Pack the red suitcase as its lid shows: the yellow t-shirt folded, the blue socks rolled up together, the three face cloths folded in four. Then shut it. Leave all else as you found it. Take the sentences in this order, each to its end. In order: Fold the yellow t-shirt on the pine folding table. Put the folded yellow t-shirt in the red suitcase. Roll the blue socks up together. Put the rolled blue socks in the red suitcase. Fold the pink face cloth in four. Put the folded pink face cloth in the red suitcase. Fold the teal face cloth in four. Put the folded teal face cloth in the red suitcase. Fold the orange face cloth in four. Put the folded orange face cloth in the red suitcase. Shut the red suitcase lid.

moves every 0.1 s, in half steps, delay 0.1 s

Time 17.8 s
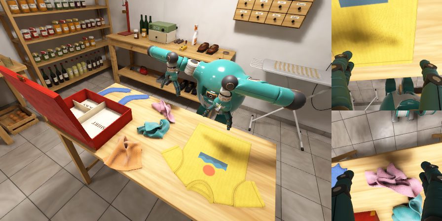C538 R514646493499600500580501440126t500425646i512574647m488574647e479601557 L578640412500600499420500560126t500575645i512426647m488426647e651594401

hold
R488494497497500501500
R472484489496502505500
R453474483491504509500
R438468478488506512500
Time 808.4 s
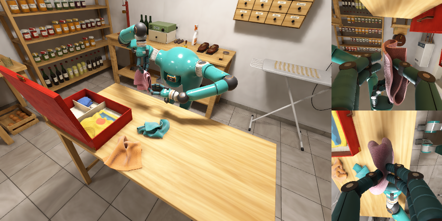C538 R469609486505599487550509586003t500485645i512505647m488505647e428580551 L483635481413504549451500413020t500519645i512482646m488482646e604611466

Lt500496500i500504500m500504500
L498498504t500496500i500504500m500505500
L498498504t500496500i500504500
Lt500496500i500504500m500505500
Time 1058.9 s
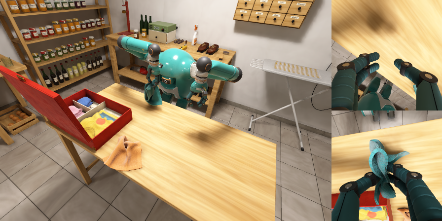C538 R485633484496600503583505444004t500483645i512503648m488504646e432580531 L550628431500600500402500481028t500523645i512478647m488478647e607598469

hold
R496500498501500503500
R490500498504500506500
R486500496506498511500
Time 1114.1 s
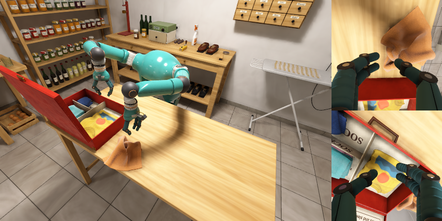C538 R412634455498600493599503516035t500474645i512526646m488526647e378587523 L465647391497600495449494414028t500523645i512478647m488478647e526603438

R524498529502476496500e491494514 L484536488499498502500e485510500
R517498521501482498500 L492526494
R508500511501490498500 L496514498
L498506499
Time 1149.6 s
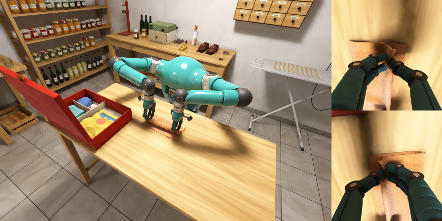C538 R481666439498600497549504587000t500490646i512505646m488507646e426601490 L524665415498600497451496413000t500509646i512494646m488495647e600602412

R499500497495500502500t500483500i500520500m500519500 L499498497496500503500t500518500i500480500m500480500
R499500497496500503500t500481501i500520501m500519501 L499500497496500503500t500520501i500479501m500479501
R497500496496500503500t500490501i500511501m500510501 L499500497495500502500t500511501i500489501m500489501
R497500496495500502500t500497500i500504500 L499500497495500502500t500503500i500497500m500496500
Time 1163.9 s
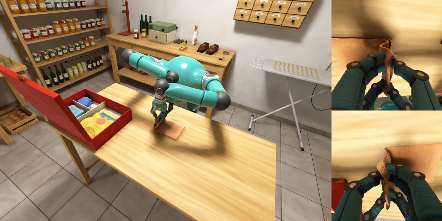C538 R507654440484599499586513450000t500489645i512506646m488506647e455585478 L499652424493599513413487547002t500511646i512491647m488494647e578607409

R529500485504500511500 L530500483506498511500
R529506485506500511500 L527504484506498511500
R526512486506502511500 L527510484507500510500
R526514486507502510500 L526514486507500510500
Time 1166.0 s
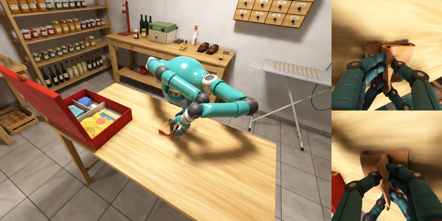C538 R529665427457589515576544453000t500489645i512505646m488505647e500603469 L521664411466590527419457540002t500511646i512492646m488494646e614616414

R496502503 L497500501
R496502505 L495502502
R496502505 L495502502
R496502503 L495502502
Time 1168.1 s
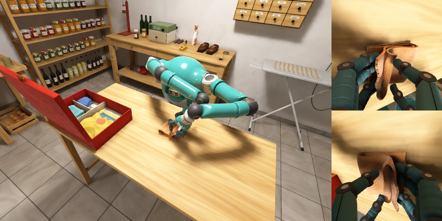C538 R531666427460591514578542453029t500476645i512522647m488522646e500603469 L522665410467590527419458541021t500519645i512481646m488481646e614616414

R505500498e503496504 L505498498499500497500
R504500497499500497500 L504498497
Lt500501500
Lt500501501i500499501
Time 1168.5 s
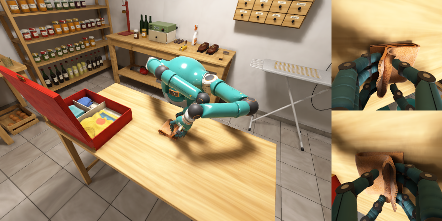C538 R531667427461591513578540452029t500477645i512522647m488522646e500603470 L523665410468591526418459541019t500518644i512482646m488482646e614616414

Lm500500501
Lt500501501
hold
Li500501500
R506500496498500499500 L506502496499500497500t500499500
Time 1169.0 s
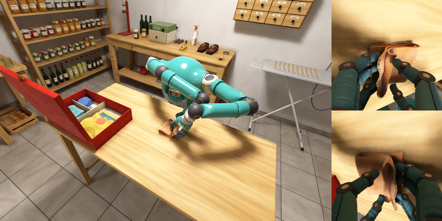C538 R531667427461591513578540452029t500477645i512522647m488522646e500603470 L523665410468591526418459541022t500520645i512481647m488482647e614616414

R512502492497500496500 L512502492498500495500
R518504491496500494500 L518502489496500494500m500501500
R521504488496498494500 L521502488495502491500i500501500
R524502487494498493500 L524502487495502491500
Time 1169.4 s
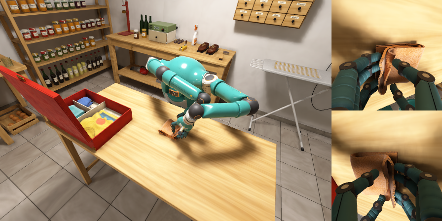C538 R534667425464593511579537452029t500477645i512522647m488522646e502604470 L526665408471593525417463542020t500519645i512482647m488482647e614616414

R525500485495498491500 L525502485497500492500
R525498485495500491500 L526502486496500494500
R524500487496500494500 L524500487494502493500
R523500489496500494500 L523498489495502491500t500503500i500496500m500496500
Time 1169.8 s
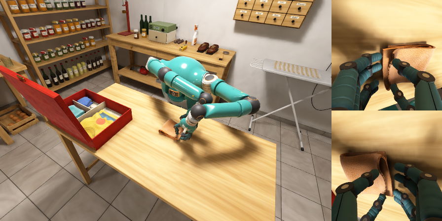C538 R540667422469595508582531451029t500477645i512522647m488522646e505605470 L532666405477595522416469544019t500519645i512483647m488483647e616615415

R520500490495498491500 L519498487497500492500t500504500i500495500m500495500
R518498489495498491500 L518498491495500491500i500496500
R516494490495500491500 L515494492495500491500
R514490493495500491500 L514490493495502491500
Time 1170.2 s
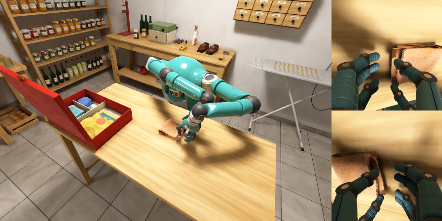C538 R545667419475597504584524451029t500477645i512522647m488522646e508607471 L536665403484597519414477545028t500523645i512478647m488478647e616614415

R510486493495500491500 L510488493495502491500
R506486496495498491500 L506486496495502491500
R504484497495498491500 L504484497495500491500
R501480498495500491500e476474500 L501480498495500491500
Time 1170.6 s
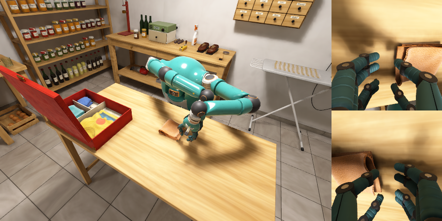C538 R546664418481598501585517451029t500477645i512522647m488522646e506605471 L538663402489598516413483547028t500523645i512478647m488478647e615613415

R500476500495500491500 L500476500495502491500
R499472502494500493500 L500472500494502493500
R500470500494498493500 L500470500494500493500e487482499
R500472500496498494500 L499474502496500494500
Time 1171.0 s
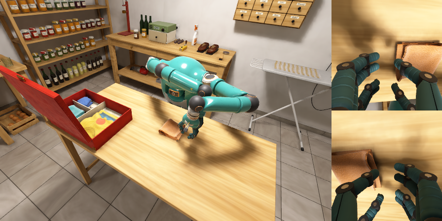C538 R546658418487599496586509451029t500477645i512522647m488522646e499598471 L538656401496599512413491548028t500523645i512478647m488478647e612610414

R500480500498500495500 L499480502498500495500
R500490500 L500490500
hold
hold
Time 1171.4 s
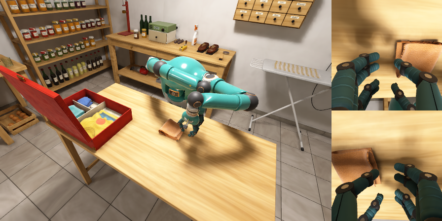C538 R546655418490599495587507451029t500477645i512522647m488522646e498596471 L538654401498599511412493548028t500523645i512478647m488478647e610609414

hold
R492502503502500501500t500491500i500509500m500509500 L518490489498494499500
R483502503t500483500i500517500m500517500 L540478477497486496500
R477502502504500502500i500515500 L556466469495478496500
R474502503505500503500 L564462466494472495500
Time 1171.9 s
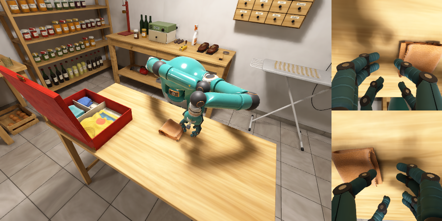C538 R545655418489599496587508451044t500468646i512530647m488530647e496596471 L542651399499600510410495543028t500523645i512478647m488478647e613608415

R474504503t500497500m500504500 L562464471494470495500
R477504502504500502500 L551466480496470494500
R478504501 L543468484497470496500
R482506501504500502500 L538470489496470498500
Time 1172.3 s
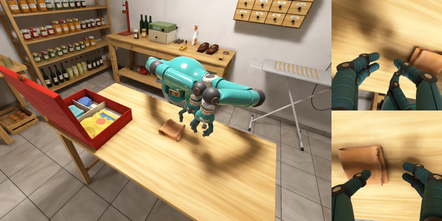C538 R539656419488599499587510451061t500460645i512539647m488539646e491596470 L555644393501600506403499523028t500523645i512478647m488478647e620605419

R483506499 L536472493496470498500
R483508499502500501500 L536472495498470499500
R483508499e487496500 L532474497498470499500
R485510500502500501500 L529476498498470499500
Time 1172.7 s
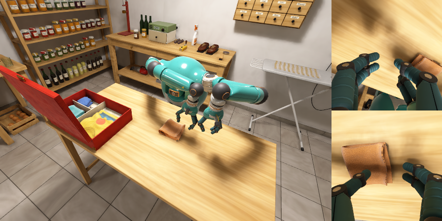C538 R535658419487599501586512451062t500460645i512539647m488539646e488596469 L564637391500600504400500498028t500523645i512478647m488478647e626603424

R487508500503500499500 L529476500498470499500
R487510500504500500500 L529478500498468499500
R487510499 L527480504498468499500
R490512498502500501500 L523480506498470499500
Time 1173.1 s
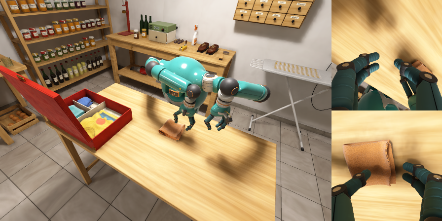C538 R532660419487599503586513451062t500460645i512539647m488539646e486597469 L570632391500600502403500475028t500523645i512478647m488478647e629602427

R492512498502500501500 L522482510498470499500
R494512499 L519486511498470499500
R496512498502500501500 L515490511498476499500
R497508496 L509494509498484499500
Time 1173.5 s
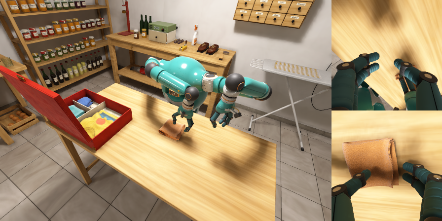C538 R531662419487599504586514452062t500460645i512539647m488539646e485599468 L574628393500600501410500456028t500523645i512478647m488478647e632601429

L505498504500492500500
hold
L500500500
L500500500501500498500
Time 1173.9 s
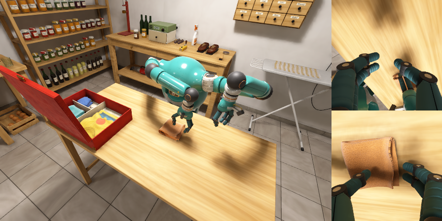C538 R530663418486599505586514452062t500460645i512539647m488539646e485599468 L576628394500600500414500449028t500523645i512478647m488478647e633601430

hold
hold
R500506500
R497512501
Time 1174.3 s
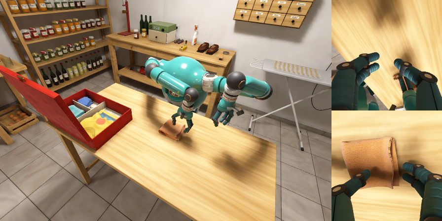C538 R530663418487599505586514452062t500460645i512539647m488539646e485600468 L576628394500600500414500449028t500523645i512478647m488478647e633601430

R497516501
R498518499
R498520499
R498520499
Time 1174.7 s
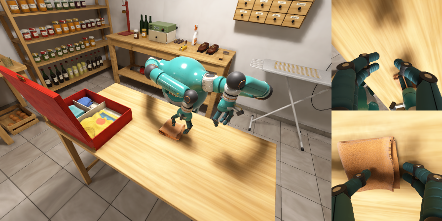C538 R530667418486599505586514452062t500460645i512539647m488539646e485602467 L576628394500600500414500449028t500523645i512478647m488478647e633601430

R497520501
R497520501
R498516499498500499500
R498510499
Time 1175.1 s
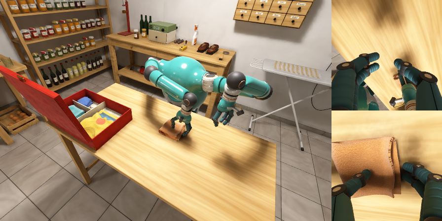C538 R529670419487599505586514452062t500460645i512539647m488539646e484603467 L576628394500600500414500449028t500523645i512478647m488478647e633601430

R498506499
hold
hold
hold
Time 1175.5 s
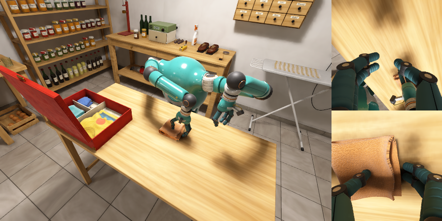C538 R529672418487599504586513452062t500460645i512539647m488539646e483604467 L576628394500600500414500449028t500523645i512478647m488478647e633601430

hold
R500502500
R500504500
hold
hold
R500504500
hold
hold
R498504499
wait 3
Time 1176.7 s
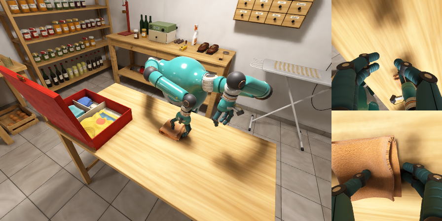C538 R529672418487599504586513452062t500460645i512539647m488539646e483604467 L576628394500600500414500449028t500523645i512478647m488478647e633601430

hold
R497506501503500499500t500505500i500495500m500495500
R495504502504500500500
R495504502505500503500t500505500m500495500
R495504502505500503500t500505500i500495500m500495500
R495504502505500503500t500505500i500495500m500495500
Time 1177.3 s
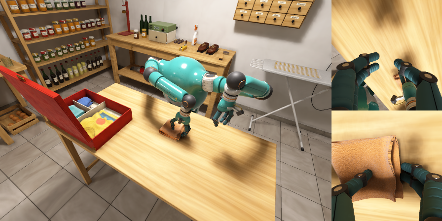C538 R528672419486599507586515452054t500464645i512535646m488535646e483605467 L576628394500600500414500449028t500523645i512478647m488478647e633601430

R494504504504500502500t500505500i500495500m500495500
R494504504503500504500t500505500i500495500m500495500
R494504504503500504500t500505500i500495500m500495500
R495504502503500504500t500505500i500495500m500495500
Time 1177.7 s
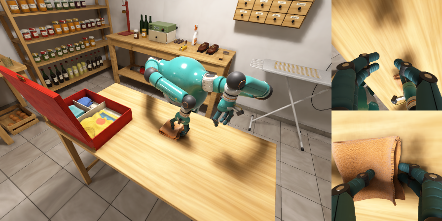C538 R527672419485598510586518452044t500468645i512530646m488530646e484605467 L576628394500600500414500449028t500523645i512478647m488478647e633601430

R495502502502500505500t500505500i500495500m500495500
R494502504504500506500t500505500i500495500m500496500
R494504504504500506500t500505500i500495500m500495500
R495504502504500506500t500505500i500495500m500495500
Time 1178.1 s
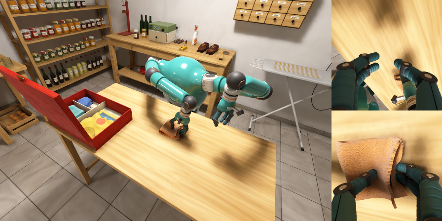C538 R526672420481597512585522453034t500474645i512525647m488524646e486606467 L576628394500600500414500449028t500523645i512478647m488478647e633601430

R495502502504500506500t500505500i500495500
R494502504504500506500t500505500i500495500m500496500
R495502502503500508500t500505500i500495500m500495500
R495502502505500509500t500505500i500495500
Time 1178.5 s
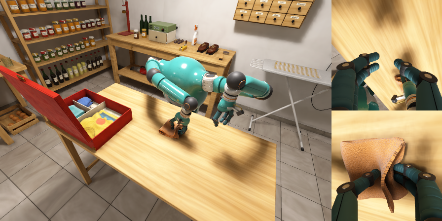C538 R525672421476596515584528453023t500479645i512520647m488520647e489607467 L576628394500600500414500449028t500523645i512478647m488478647e633601430

R495502502507500510500t500505500i500494500m500495500
R496504503507500510500t500505500i500494500m500494500
Rt500506500i500493500m500494500
Rt500502499i500493499m500494499
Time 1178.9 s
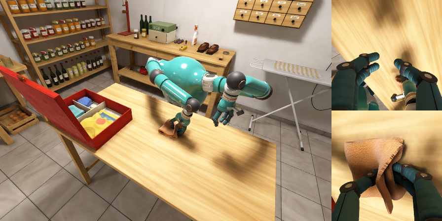C538 R524672421470594518582535455017t500482646i512516647m488516647e493608467 L576628394500600500414500449028t500523645i512478647m488478647e633601430

R497502501i500492499m500493499
Ri500492499
Ri500492499m500494500
R498504499t500503499i500492499m500494500
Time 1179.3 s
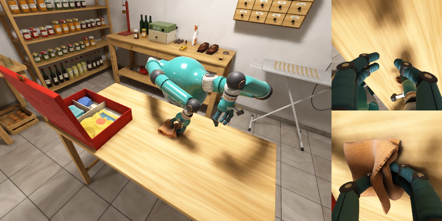C538 R524672421469593518582536455014t500480646i512511648m488511647e493609467 L576628394500600500414500449028t500523645i512478647m488478647e633601430

Rt500503499i500497498m500493499
Rt500503499m500492499
Ri500498499m500492499
Ri500498499m500495499
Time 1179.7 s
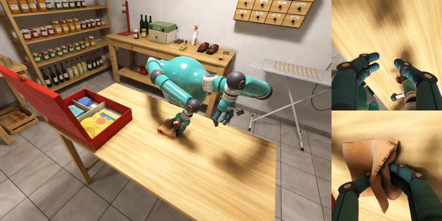C538 R524673421469593518582536455013t500478647i512510647m488507648e493609467 L576628394500600500414500449028t500523645i512478647m488478647e633601430

Rt500511496i500492497m500493496
Rt500519493i500487494m500488493
R500498500t500524490i500483492m500484491
R497496501
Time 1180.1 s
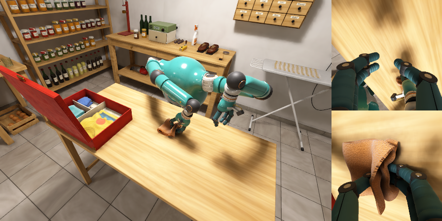C538 R524673421469593519582536455009t500480646i512507646m488504647e493609467 L576628394500600500414500449028t500523645i512478647m488478647e633601430

R497492501t500521491i500487494
R497488501
R497484501m500487494
R497482501
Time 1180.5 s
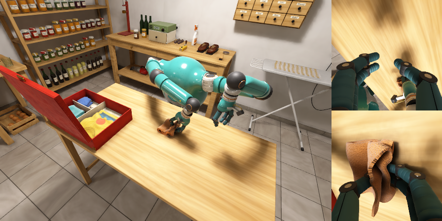C538 R523671422469593518582536455005t500482646i512505645m488503646e492608467 L576628394500600500414500449028t500523645i512478647m488478647e633601430

R497482501
R497482501
R499484502
R499488502
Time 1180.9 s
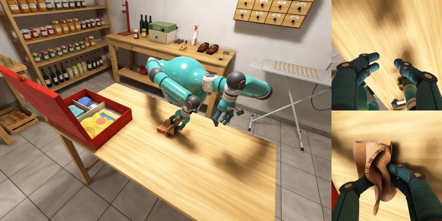C538 R523667422469593518582536455005t500482646i512505645m488503646e491606467 L576628394500600500414500449028t500523645i512478647m488478647e633601430

R499494502
hold
R500500500
hold
R500500500
hold
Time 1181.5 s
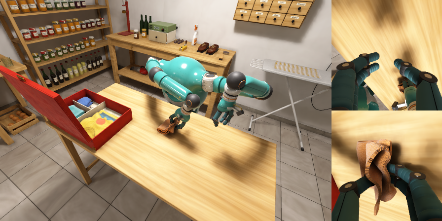C538 R522665422470593518582536455005t500482646i512505645m488503646e491605467 L576628394500600500414500449028t500523645i512478647m488478647e633601430

hold
R494488504497500496500
R485474508494500493500
R477462511493500490500
R476458513492500488500e439454513
